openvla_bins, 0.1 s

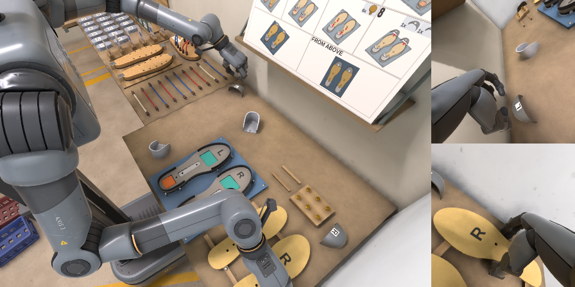R 135 331 573, 7 61 79, 55 64 -54, 70, tips 17 4 124, 28 90 125, 6 90 124, -13 40 67. L 89 -278 950, 21 46 86, -79 -43 43, 12, tips 17 -26 107, 26 -66 109, 6 -44 75, -13 -40 66. Base. Camera 1529, -6 -60 -79

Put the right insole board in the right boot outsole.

128 128 128 128 128 128 176 128 130 128 128 125 128 128 125 128 128 128 128 128 128 128 128 128 128 33 128 128 128 128 128 128 128 128 128 128 128 128 128 128 128
